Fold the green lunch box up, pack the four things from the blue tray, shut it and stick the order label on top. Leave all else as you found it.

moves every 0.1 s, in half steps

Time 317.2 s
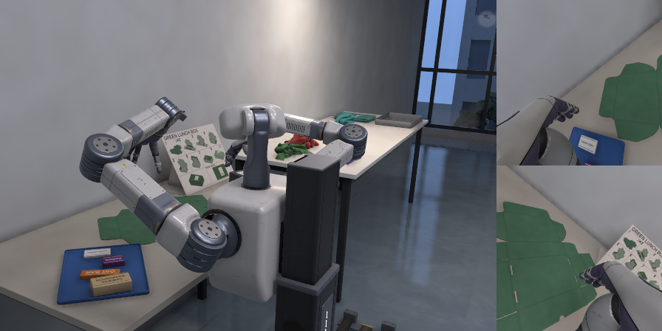C515 R496619704500600500413500550096t515488623i521606624m504606625r487607622l472604602e592583660 L418604636500600500587500451096t515512623i521394624m504394625r487393622l472396602e410574548

hold
R500498500 L500498500
R500492500e500492500 L500492500e500492500
R500484500e500482500 L500484500e500482500
R500474500e500474500 L500474500e500474500
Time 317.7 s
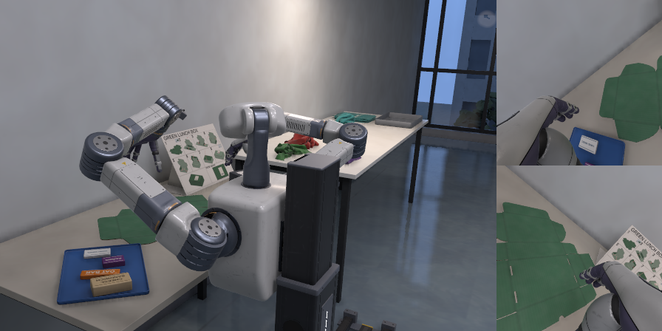C515 R496617704500600500413500550096t515488623i521606624m504606625r487607622l472604602e592581660 L418602636500600500587500450096t515512623i521394624m504394625r487393622l472396602e410572548

R500468500e500466500 L500466500e500466500
R500458500e500460500 L500458500e500460500
R500452500e500456500 L500452500e500454500
R500446500e498454501 L500446500e503452501
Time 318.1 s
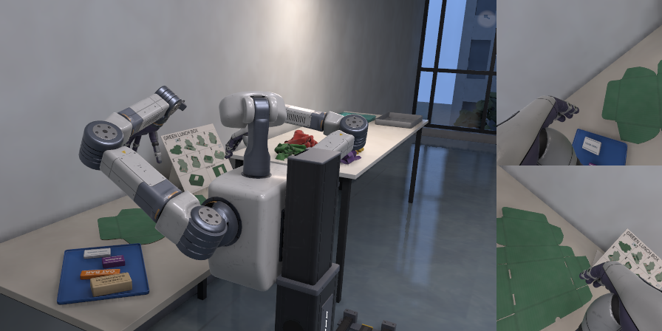C515 R496611704500600500413500550096t515488623i521606624m504606625r487607622l472604602e592574660 L418595636500600500587500450096t515512623i521394624m504394625r487393622l472396602e410565548

R500448500e498454501 L500448500e503452501
R500452500e500456500 L500452500e500454500
R500454500e500456500 L500454500e500456500
R500456500e500456500 L500458500e500456500
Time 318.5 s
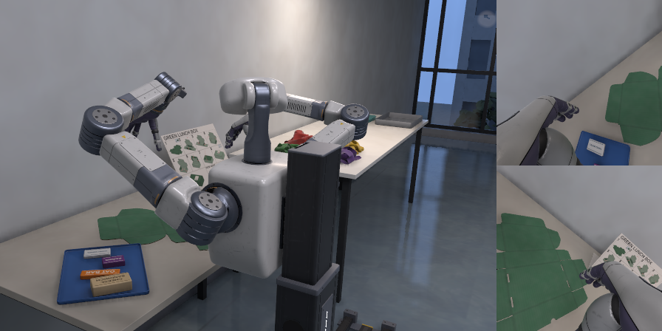C515 R496599704500600500413500550096t515488623i521606624m504606625r487607622l472604602e592565660 L418584636500600500587500450096t515512623i521394624m504394625r487393622l472396602e410555548

R500456500e500456500 L500458500e500456500
R500456500e500456500 L500456500e500456500
R500456500e500456500 L500456500e500456500
R500458500e500456500 L500458500e500456500
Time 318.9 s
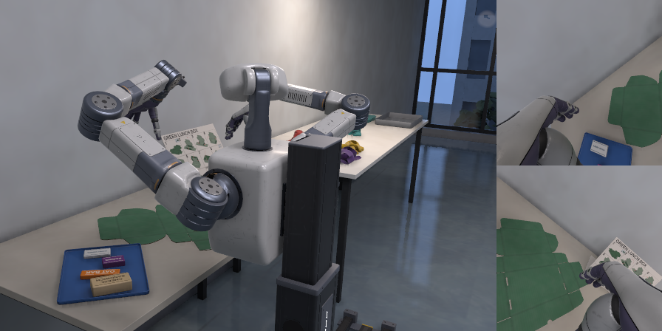C515 R496592704500600500413500550096t515488623i521606624m504606625r487607622l472604602e592556660 L418576636500600500587500450096t515512623i521394624m504394625r487393622l472396602e410546548

R500456500e500456500 L500456500e500456500
R500456500e500456500 L500454500e500456500
R500456500e500456500 L500456500e500456500
R500458500e500456500 L500458500e500456500
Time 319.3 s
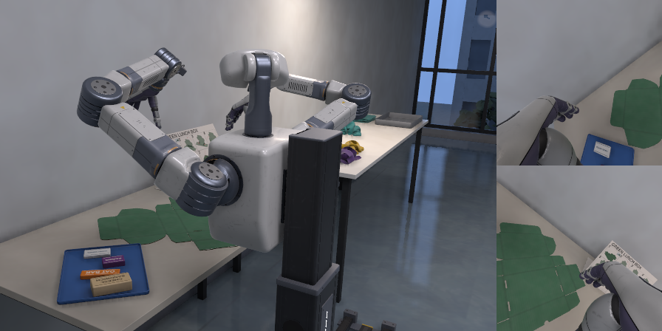C515 R496583704500600500413500550096t515488623i521606624m504606625r487607622l472604602e592547660 L418567636500600500587500450096t515512623i521394624m504394625r487393622l472396602e410538548

R500458500e500456500 L500458500e500458500
R500458500e500456500 L500458500e500458500
R500458500e500456500 L500458500e500458500
R500456500e500456500 L500456500e500456500
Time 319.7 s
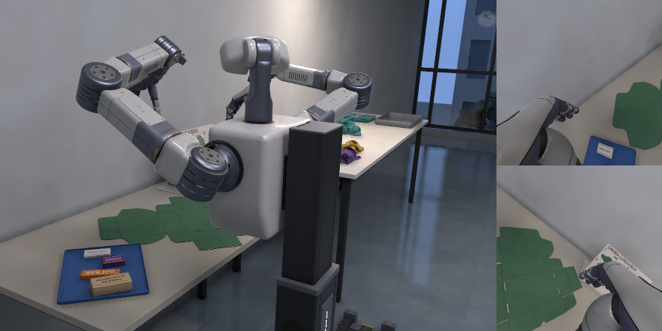C515 R496573704500600500413500550096t515488623i521606624m504606625r487607622l472604602e592538660 L418558636500600500587500450096t515512623i521394624m504394625r487393622l472396602e410529548

R500456500e500456500 L500456500e500456500
R500458500e500458500 L500458500e500458500
R500460500e500460500 L500460500e500460500
R500458500e500460500 L500458500e500458500
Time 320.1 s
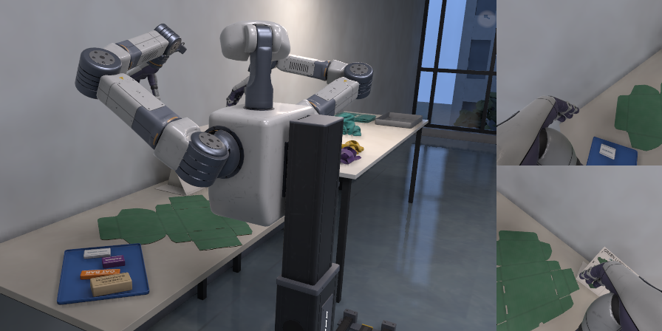C515 R496565704500600500413500550096t515488623i521606624m504606625r487607622l472604602e592530660 L418549636500600500587500450096t515512623i521394624m504394625r487393622l472396602e410521548

R500458500e500458500 L500460500e500458500
R500458500e500458500 L500458500e500458500
R500460500e500458500 L500458500e500458500
R500458500e500458500 L500456500e500458500
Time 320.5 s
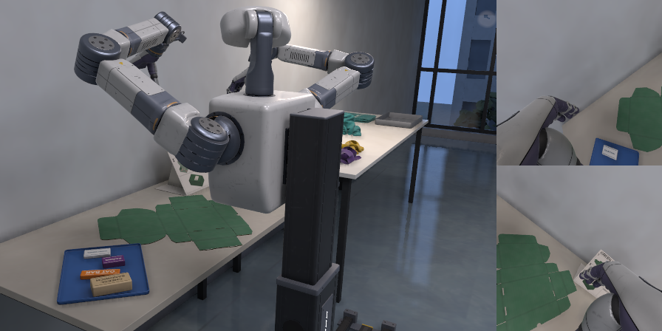C515 R496556704500600500413500550096t515488623i521606624m504606625r487607622l472604602e592521660 L418541636500600500587500450096t515512623i521394624m504394625r487393622l472396602e410512548

R500456500e500458500 L500458500e500458500
R500458500e500458500 L500458500e500458500
R500458500e500458500 L500460500e500458500
R500460500e500458500 L500460500e500458500
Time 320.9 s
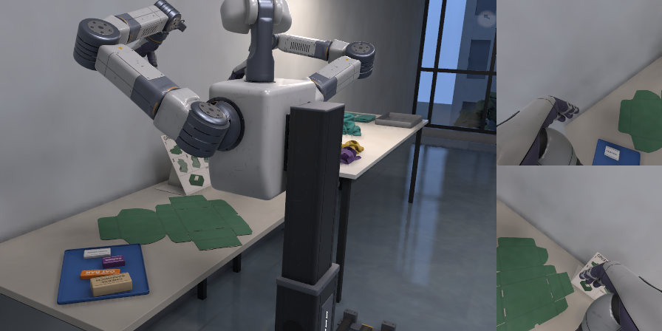C515 R496549704500600500413500550096t515488623i521606624m504606625r487607622l472604602e592513660 L418534636500600500587500450096t515512623i521394624m504394625r487393622l472396602e410504548

R500460500e500458500 L500460500e497460499
R500466500e502458499 L500464500e497460499
R499472498e502462499 L500474500e497466499
R500482500e502474499 L500484500e497478499
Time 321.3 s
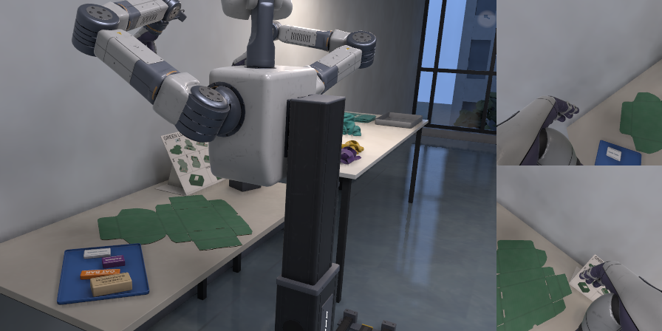C515 R496541704500600500413500550096t515488623i521606624m504606625r487607622l472604602e592505660 L418526636500600500587500451096t515512623i521394624m504394625r487393622l472396602e410496548

R500490500 L500490500
hold
hold
L500498500
hold
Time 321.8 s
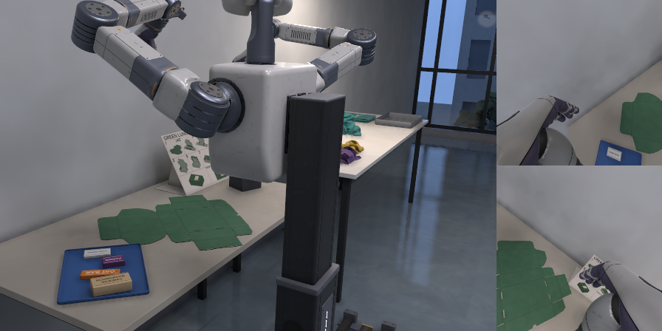C515 R496540704500600500413500550096t515488623i521606624m504606625r487607622l472604602e592503660 L418524636500600500587500450096t515512623i521394624m504394625r487393622l472396602e410495548

hold
B500499500
B500494500
B500485500
B500475500
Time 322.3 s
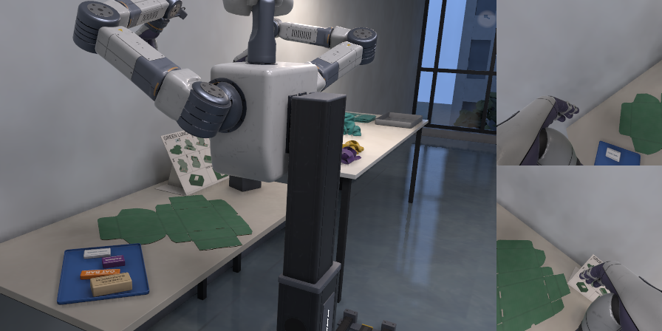C515 R497539705500600500413500550096t515488623i521606624m504606625r487607622l472604602e593503663 L419524637500600501587500451096t515512623i521394624m504394625r487393622l472396602e411495550

B500466499
B500458499
B500451499
B500445500
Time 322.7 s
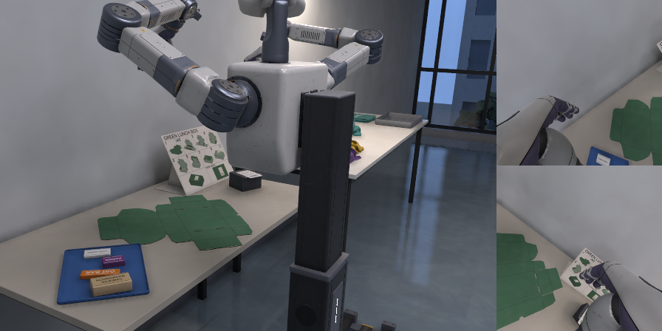C515 R506540721500600500413500550096t515488623i521606624m504606625r487607622l472604602e602503677 L428524654500600500587500450096t515512623i521394624m504394625r487393622l472396602e420495565

B501440500
B501436499
B500433499
B500431499
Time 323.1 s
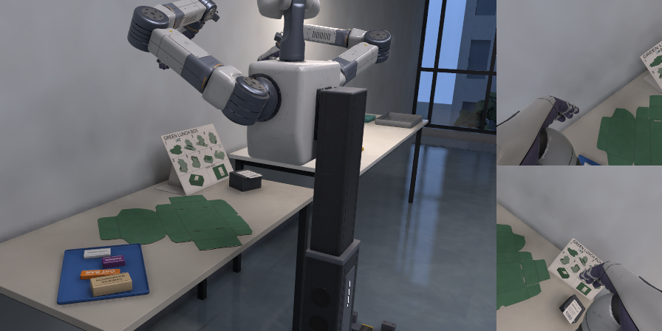C515 R522540749500600500413500550096t515488623i521606624m504606625r487607622l472604602e616503701 L444524681500600500587500450096t515512623i521394624m504394625r487393622l472396602e433495590

B500430499
B501432499
B501434500
B500438500
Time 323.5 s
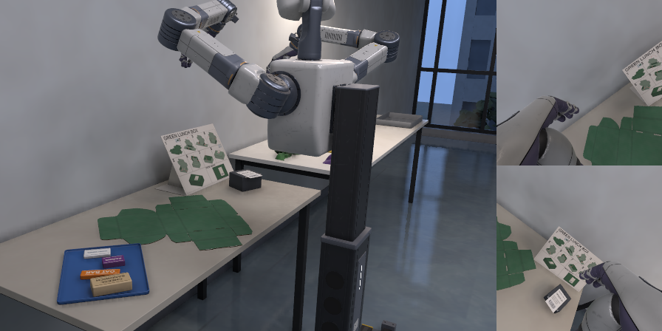C515 R535540772500600500414500550096t515488623i521606624m504606625r487607622l472604602e631503727 L457524704500600500587500450096t515512623i521394624m504394625r487393622l472396602e448495616

B500443499
B501449499
B501456499
B500463500
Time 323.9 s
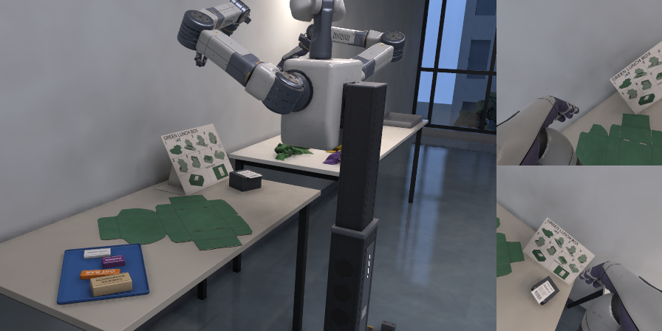C515 R547540792500600500414500550096t515488623i521606624m504606625r487607622l472604602e642503747 L469524725500600500586500450096t515512623i521394624m504394625r487393622l472396602e459495636

B500472500
B500481500
B500491500
hold
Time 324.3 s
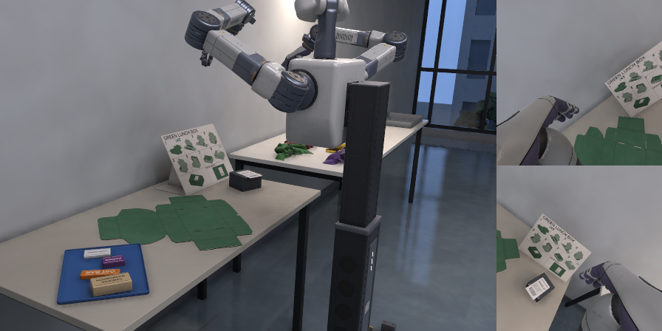C515 R552540800500600499414500550096t515488623i521606624m504606625r487607622l472604602e647503754 L473524733500600500586500450096t515512623i521394624m504394625r487393622l472396602e464495644

hold
hold
hold
hold
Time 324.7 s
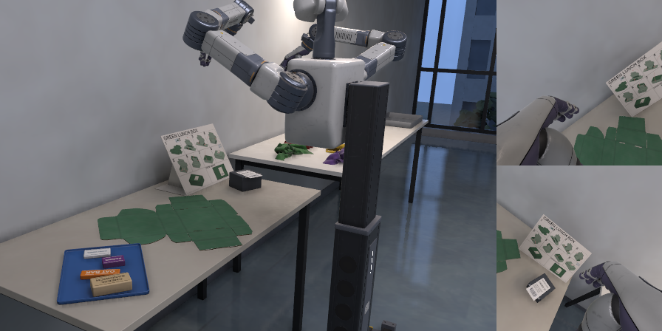C515 R551540798500600500414500550096t515488623i521606624m504606625r487607622l472604602e646503754 L472524731500600500586500450096t515512623i521394624m504394625r487393622l472396602e463495643

hold
hold
hold
hold
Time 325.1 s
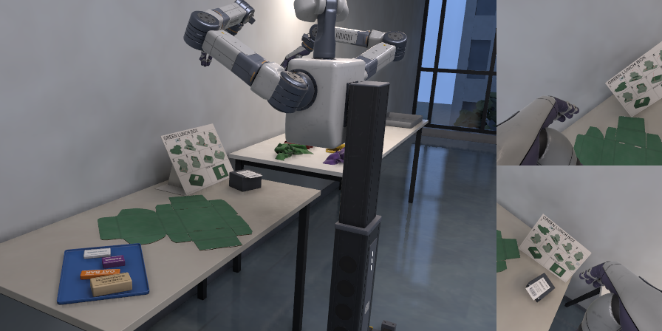C515 R551540799500600500414500550096t515488623i521606624m504606625r487607622l472604602e647503754 L473524732500600500586500450096t515512623i521394624m504394625r487393622l472396602e464495643

hold
L498504501
L495510503501502497500
L489518502
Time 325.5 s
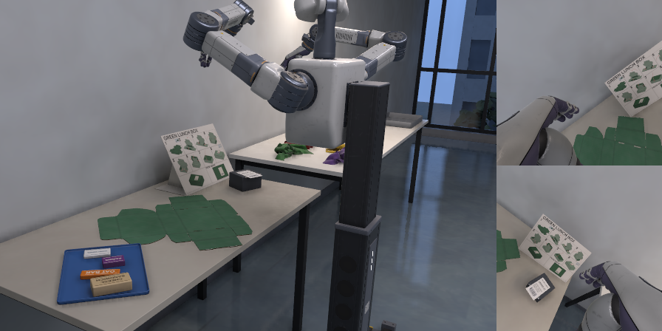C515 R551540799500600500414500550096t515488623i521606624m504606625r487607622l472604602e647503754 L472525732501600500586500449096t515512623i521394624m504394625r487393622l472396602e463495643

L484524501501504494500e481530496
L481534500502504492500e474544495
L477542500504504491500e470552493
L472548501504504491500e469554489
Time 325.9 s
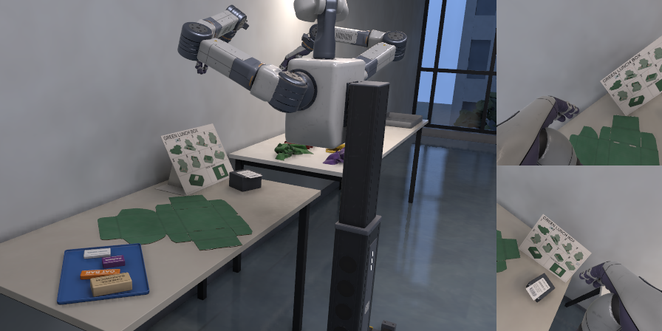C515 R551540799500600500414500550096t515488623i521606624m504606625r487607622l472604602e647503754 L468533732506600502585496447096t515512623i521394624m504394625r487393622l472396602e458503642

L471556499505506490500e468560487
L468562499504506488500e468570482
L466572495506504487500e467580478
L464580492506504487500e470588479
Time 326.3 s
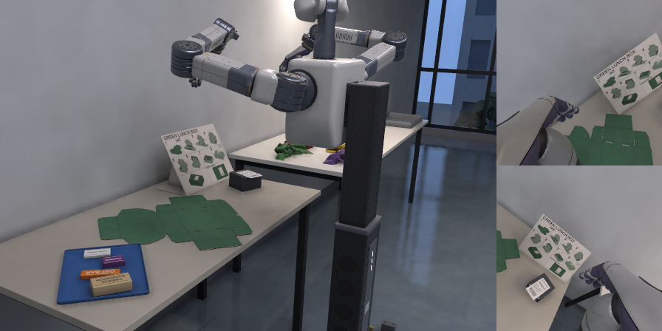C515 R551540799500600500414500550096t515488623i521606624m504606625r487607622l472604602e647503754 L462546731514599505582491444096t515512623i521394624m504394625r487393622l472396602e452516639

L465586489506504487500e472594470
L464594485506504487500e477598467
Re501504502 L466602479506502487500e482606460
L466608472507500489500e489612455
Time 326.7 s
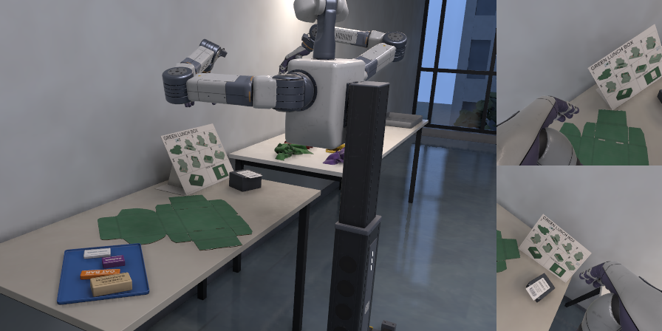C515 R551540799500600500414500550096t515488623i521606624m504606625r487607622l472604602e647504754 L456562729522597508580486441096t515512623i521394624m504394625r487393622l472396602e447536632

L467612466507500489500e495610447
L470618460505498490500e503612441
L473622453506498491500e512610436
L476626447506496494500e521608428
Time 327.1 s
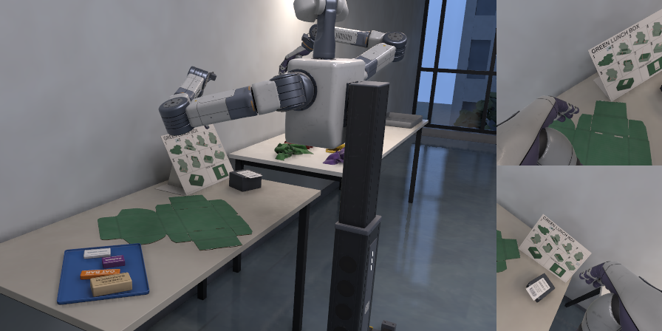C515 R551540799500600500414500550096t515488623i521606624m504606625r487607622l472604602e647504754 L450588720530595513579483441096t515512623i521394624m504394625r487393622l472396602e448558621

L478626438504494495500e528602421
L480626430503492498500e537596416
L480624423504492502500e543588410
L483622416503492505500e549576405
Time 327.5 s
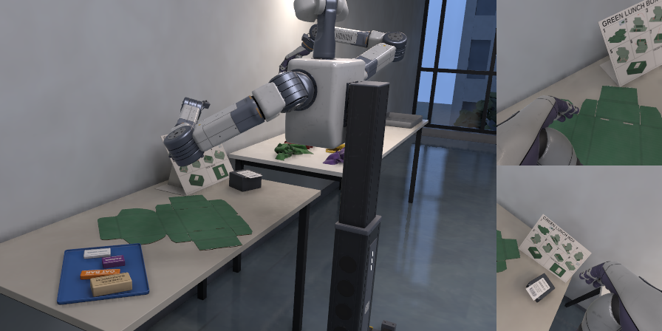C515 R551540799500600500414500550096t515488623i521606624m504606625r487607622l472604602e647504754 L446613706529594517582484445096t515512623i521394624m504394625r487393622l472396602e455578604

L484616411503492508500e554564405
L490610405500492512500e557552403
L497604401500494514500e560542404
L502594397498496515500e562530402
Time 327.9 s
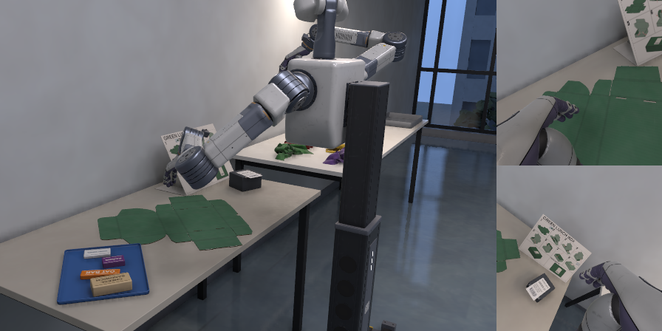C515 R551540799500600500414500550096t515488623i521606624m504606625r487607622l472604602e647504754 L444635687521596518585491449096t515512623i521394624m504394625r487393622l472396602e466589585

L507584399496500517500e560518408
L514576397496502517500e558508412
L520566403493504516500e555498418
L524556407492508514500e550492426
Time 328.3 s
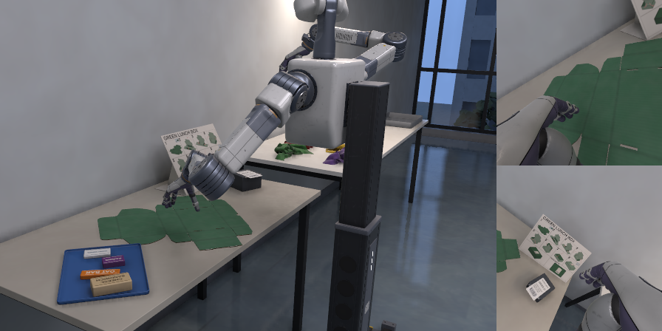C515 R551540799500600500414500550096t515488623i521606624m504606625r487607622l472604602e647504754 L446650667510598515585499447096t515512623i521394624m504394625r487393622l472396602e477591567

L527546415492510514500e546486434
L530540420492512514500e541480437
L533532428493512511500e536476444
L531526436494514509500e531476452
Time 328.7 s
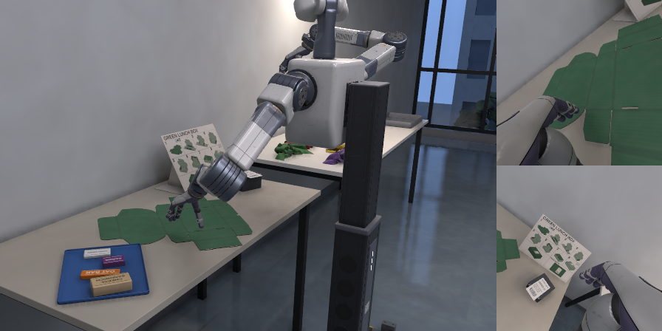C515 R551540799500600500414500550096t515488623i521606624m504606625r487607622l472604602e647504754 L452657651503600509580504440096t515512623i521394624m504394625r487393622l472396602e486587554

L531522443494514509500
L529516451494512509500
L526512458494512506500
L523510465496510505500
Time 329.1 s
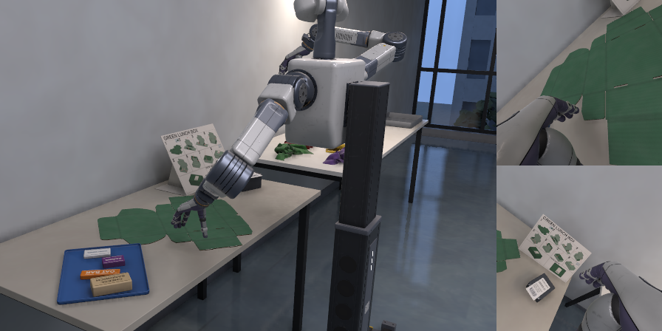C515 R551540799500600500414500550096t515488623i521606624m504606625r487607622l472604602e647504754 L457660641498600505574505433096t515512623i521394624m504394625r487393622l472396602e490582547

L521508473498510504500e514486482
L516506480497508502500e513492487
L510504486
L505502492498502501500
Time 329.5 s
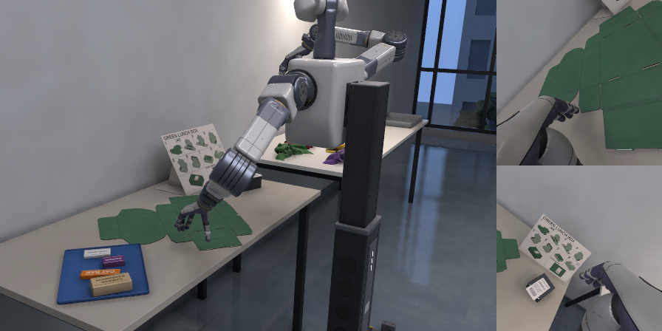C515 R551540799500600500414500550096t515488623i521606624m504606625r487607622l472604602e647504754 L460661638497600504571505430096t515512623i521394624m504394625r487393622l472396602e493580544

hold
hold
L500500500
Re500508504
Re501524513
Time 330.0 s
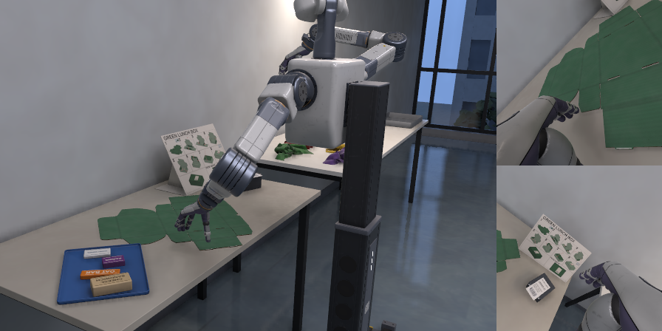C515 R551540799500600500414500551096t515488623i521606624m504606625r487607622l472604602e647504755 L460661637496600504571505430096t515512623i521394624m504394625r487393622l472396602e493580544

Re501538521
R493508497
R480522491500498500500e493520519
R462540481
